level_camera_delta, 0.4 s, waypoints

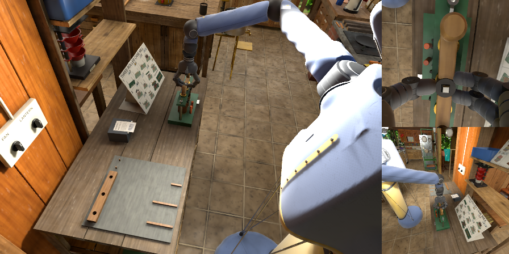R 34 916 1206, -3 100 -2, -99 -3 15, 21, tips 0 -24 158, 15 20 159, -15 20 160. Base. Camera 1116, 5 73 69, 100 -7 0

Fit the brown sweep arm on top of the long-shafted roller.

R500503500501499500485t500502499i500497499m500497499 B500500500
